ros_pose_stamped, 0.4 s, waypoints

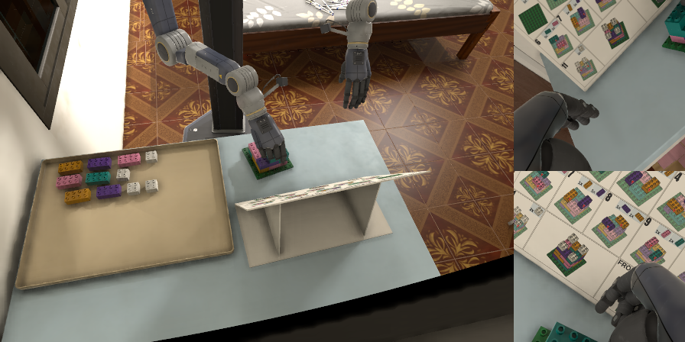R 514 186 87, 5 26 -97, 92 36 15, 23, tips 15 20 124, 15 73 125, 7 43 74, -10 40 66, -21 40 59. L 300 409 134, 0 0 -100, -100 0 0, 96, tips 15 12 123, 21 -106 124, 4 -106 125, -12 -107 122, -28 -104 102. Base. Camera 1063 82 836, -55 4 -84, 2 100 4
right_pose: {position: {x: 0.5139, y: 0.1860, z: 0.0865}, orientation: {x: -0.550, y: -0.825, z: -0.123, w: 0.049}}
right_gripper: {position: 0.0228}
right_thumb: {thumb_x: 0.0147, thumb_y: 0.0204, thumb_z: 0.1238}
right_index: {index_x: 0.0148, index_y: 0.0729, index_z: 0.1253}
right_middle: {middle_x: 0.0067, middle_y: 0.0435, middle_z: 0.0737}
right_ring: {ring_x: -0.0099, ring_y: 0.0403, ring_z: 0.0660}
right_little: {little_x: -0.0212, little_y: 0.0396, little_z: 0.0594}
left_pose: {position: {x: 0.3001, y: 0.4095, z: 0.1339}, orientation: {x: -0.708, y: 0.707, z: 0.001, w: 0.001}}
left_gripper: {position: 0.0960}
left_thumb: {thumb_x: 0.0150, thumb_y: 0.0122, thumb_z: 0.1230}
left_index: {index_x: 0.0211, index_y: -0.1060, index_z: 0.1241}
left_middle: {middle_x: 0.0038, middle_y: -0.1063, middle_z: 0.1253}
left_ring: {ring_x: -0.0125, ring_y: -0.1069, ring_z: 0.1215}
left_little: {little_x: -0.0281, little_y: -0.1044, little_z: 0.1022}
base: {forward: 0.0000, left: 0.0000, turn_left: 0.000}

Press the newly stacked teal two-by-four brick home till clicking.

right_pose: {position: {x: 0.5135, y: 0.1847, z: 0.0758}, orientation: {x: -0.551, y: -0.825, z: -0.117, w: 0.048}}
right_gripper: {position: 0.0221}
right_thumb: {thumb_x: 0.0151, thumb_y: 0.0208, thumb_z: 0.1245}
right_index: {index_x: 0.0156, index_y: 0.0728, index_z: 0.1253}
right_middle: {middle_x: 0.0067, middle_y: 0.0436, middle_z: 0.0738}
right_ring: {ring_x: -0.0101, ring_y: 0.0398, ring_z: 0.0663}
right_little: {little_x: -0.0218, little_y: 0.0397, little_z: 0.0590}
left_pose: {position: {x: 0.3025, y: 0.4109, z: 0.1323}, orientation: {x: -0.708, y: 0.707, z: 0.002, w: 0.000}}
left_thumb: {thumb_x: 0.0150, thumb_y: 0.0120, thumb_z: 0.1231}
left_index: {index_x: 0.0211, index_y: -0.1057, index_z: 0.1242}
left_middle: {middle_x: 0.0038, middle_y: -0.1062, middle_z: 0.1254}
left_ring: {ring_x: -0.0126, ring_y: -0.1069, ring_z: 0.1215}
base: {forward: 0.0001, left: 0.0000, turn_left: 0.000}
